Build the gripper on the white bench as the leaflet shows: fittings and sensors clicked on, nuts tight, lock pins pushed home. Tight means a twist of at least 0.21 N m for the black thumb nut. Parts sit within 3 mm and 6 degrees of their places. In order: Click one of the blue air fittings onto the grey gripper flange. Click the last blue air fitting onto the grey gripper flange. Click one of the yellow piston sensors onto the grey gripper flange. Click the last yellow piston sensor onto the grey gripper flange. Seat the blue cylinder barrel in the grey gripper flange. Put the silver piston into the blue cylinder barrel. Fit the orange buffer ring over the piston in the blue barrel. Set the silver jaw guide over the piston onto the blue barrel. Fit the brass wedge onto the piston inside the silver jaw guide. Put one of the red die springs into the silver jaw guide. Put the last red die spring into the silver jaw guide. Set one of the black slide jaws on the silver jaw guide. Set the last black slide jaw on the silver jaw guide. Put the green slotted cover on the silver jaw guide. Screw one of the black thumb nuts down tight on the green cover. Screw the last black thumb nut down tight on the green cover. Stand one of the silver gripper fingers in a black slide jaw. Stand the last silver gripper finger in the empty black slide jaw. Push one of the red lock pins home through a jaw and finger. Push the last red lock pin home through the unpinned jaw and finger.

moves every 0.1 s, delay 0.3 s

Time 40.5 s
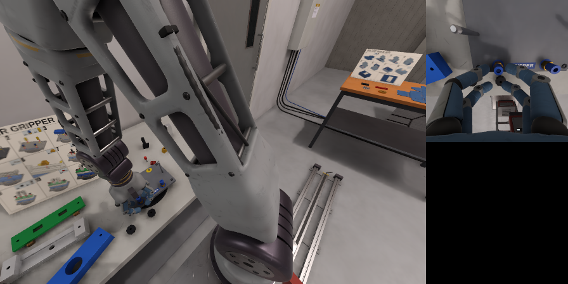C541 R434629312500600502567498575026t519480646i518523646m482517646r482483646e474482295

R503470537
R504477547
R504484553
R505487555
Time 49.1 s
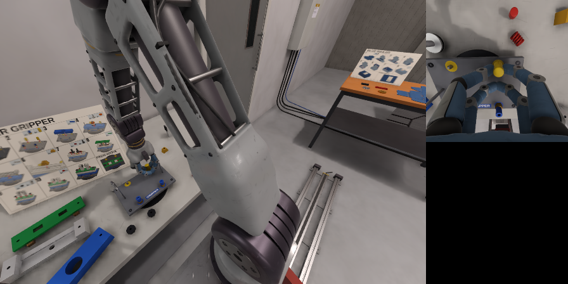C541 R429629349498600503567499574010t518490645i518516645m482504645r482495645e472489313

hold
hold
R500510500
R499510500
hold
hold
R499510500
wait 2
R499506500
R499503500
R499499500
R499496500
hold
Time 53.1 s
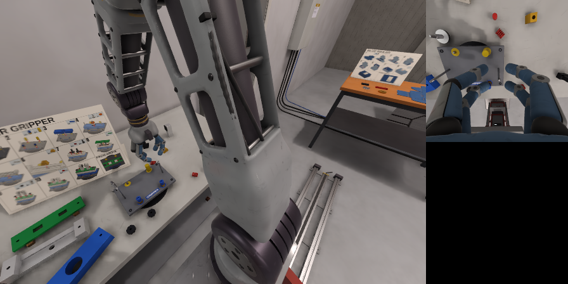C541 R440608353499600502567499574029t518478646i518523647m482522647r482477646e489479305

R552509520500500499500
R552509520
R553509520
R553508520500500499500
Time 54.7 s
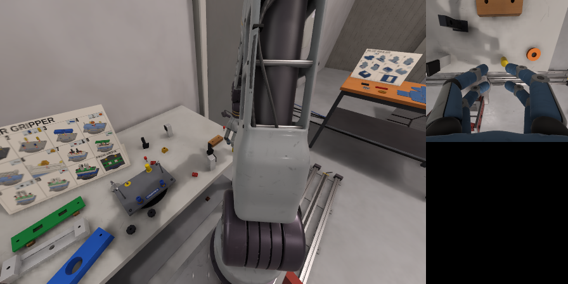C541 R526623386499600500567501574029t518478646i518523647m482522647r482477646e522485329

hold
hold
hold
R498511500
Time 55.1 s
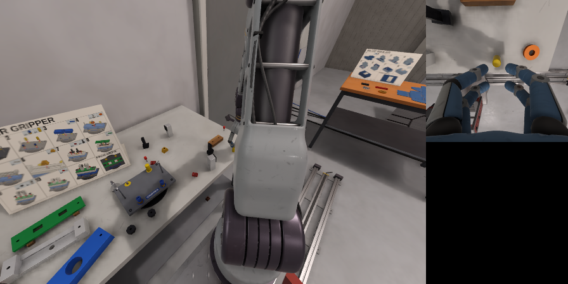C541 R529629387500600499567501574029t518478646i518523647m482522647r482477646e524488334

R497520501
R498521501
R500514500
R500508500
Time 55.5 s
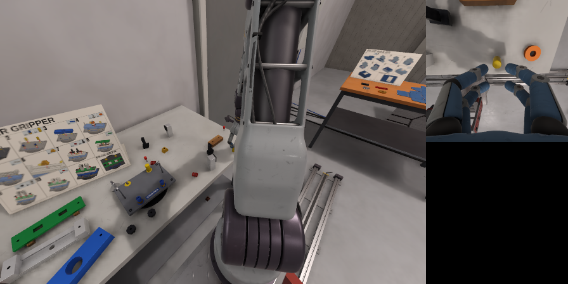C541 R529631387500600499567500574029t518478646i518523647m482522647r482477646e524489335

hold
hold
Rt500501500i500498500m500498500r500501500
Rt500504500i500495500m500495500r500504500
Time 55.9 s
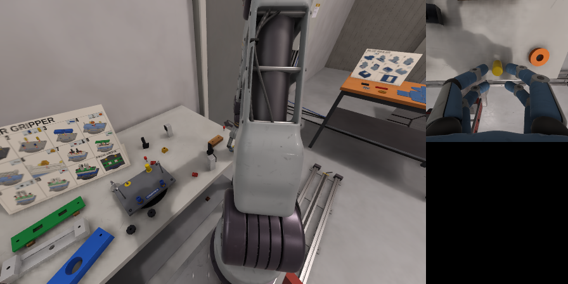C541 R528637388500600500567500574029t518478646i518523647m482522647r482477646e525492340

Ri500495500
Rt500504500i500494500m500495500r500504500
Rt500504500i500494500m500495500r500504500
Rt500504500i500494500m500495500r500504500
Rt500504500i500494500m500495500r500504500
Rt500499500i500499499m500495500r500504500
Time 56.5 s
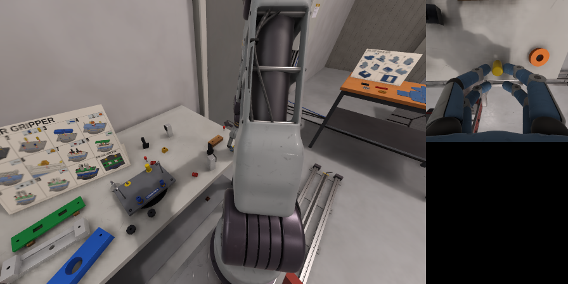C541 R528637388500600500567500574019t518482646i518517647m482517647r482481646e525492340

Rt500499500m500495500r500504500
Ri500500499m500495500r500504500
Rm500495500r500504500
Rm500495500r500504500
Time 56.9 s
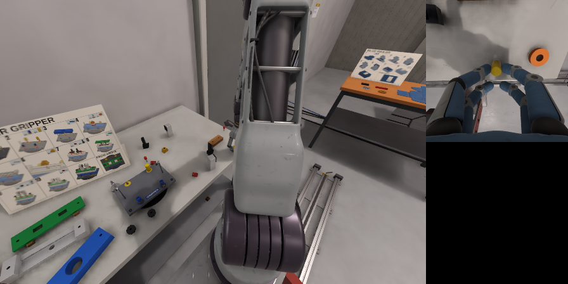C541 R528637388500600500567500574016t518483647i518515647m482511647r482486646e524492340

Rr500504500
Rr500504500
Rr500505500
Rt500502499i500497499m500497498r500502499
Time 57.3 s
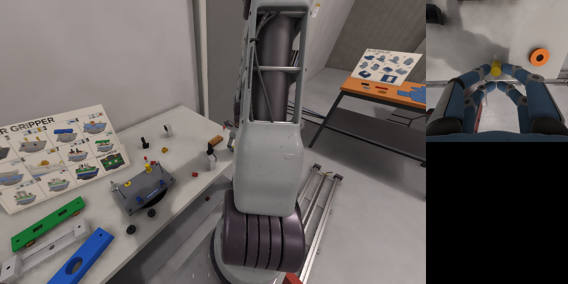C541 R528637388500600500567500574016t518483647i518515647m482506647r482490646e525492340

Rt500507498i500491497m500490496r500508496
Rt500511496i500485494m500484492r500514493
Rt500512495i500483493m500483491r500516492
Ri500483493m500483491
Rt500511496
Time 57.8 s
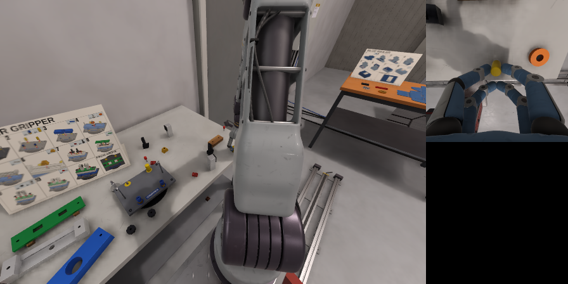C541 R528637388500600500567500574014t518484646i518514646m482505647r482493646e525492340

hold
hold
R497487498t500519491i500472485m500472483r500527484
R492474496t500530482i500458471m500460467r500540469
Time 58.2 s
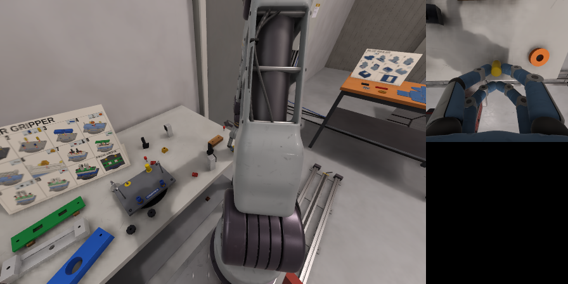C541 R528637388500600500567500574012t518485646i518513646m482504646r482493646e525492340

R477469489t500534479i500454466m500456462r500544464
R463475482
R454478478i500454465m500457462
R452481477t500532480
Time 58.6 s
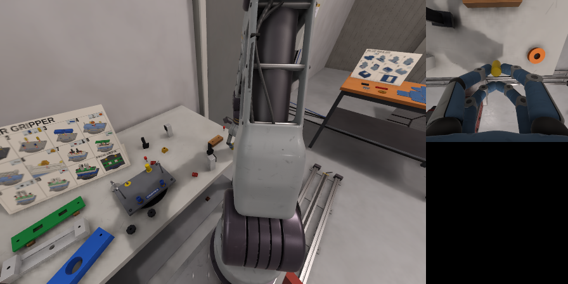C541 R526630386500600500567500574011t518486646i518513646m482503646r482493646e523489336

R451483477
R451484477
R451485476499499501500
R451486476
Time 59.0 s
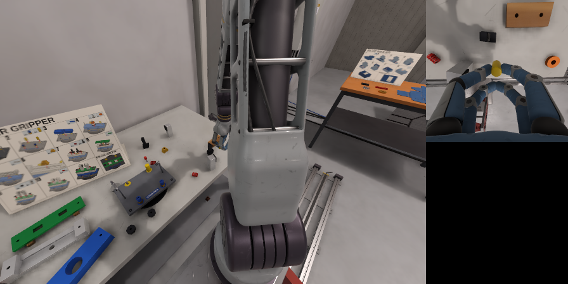C541 R507621377501600500567500574010t518486645i518513646m482502645r482493646e514482323

R450487476
R450487476
R450487477
R450488477
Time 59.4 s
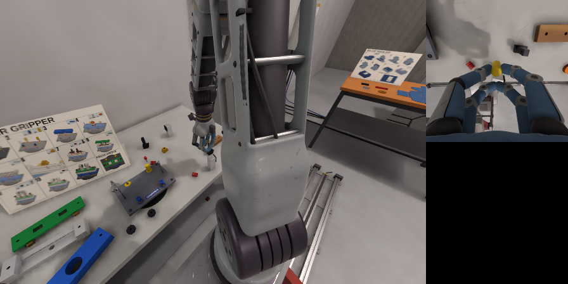C541 R487615367501600500567500575010t518486645i518513646m482502645r482493646e507478313

R450488476
R450488476499500501500
R449488477
R449491477
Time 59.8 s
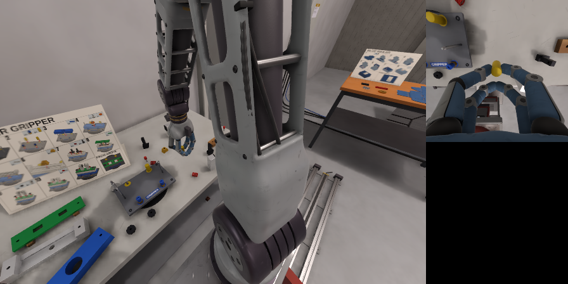C541 R466610357501600500567500575010t518486645i518513646m482502645r482493646e501476305

R450500476
R451511477
R451517477499500501500
R451518477
